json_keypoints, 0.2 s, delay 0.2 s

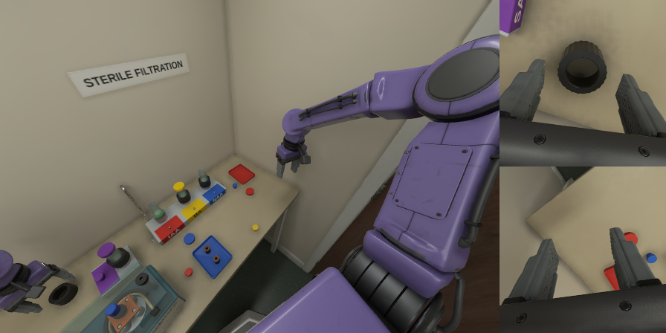R 452 -399 231, 0 0 -100, 8 100 0, 56. L 518 432 61, 0 0 -100, -56 83 0, 76. Base. Camera 123 -40 696, 63 -36 -69, -50 -87 0
{"right": {"points": [451.8, -399.2, 351.3, 448.7, -436.5, 231.2, 454.8, -360.9, 231.5]}, "left": {"points": [518.2, 431.7, 181.4, 491.2, 471.4, 61.3, 545.0, 391.9, 61.4]}, "base": [0.0, 0.0, 0.000]}

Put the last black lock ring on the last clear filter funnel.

{"right": {"points": [451.1, -400.1, 351.2, 448.1, -437.4, 231.1, 454.2, -361.8, 231.4]}, "left": {"points": [517.3, 431.6, 178.9, 490.8, 471.5, 58.8, 544.7, 392.0, 58.9]}, "base": [-0.1, 0.0, 0.000]}
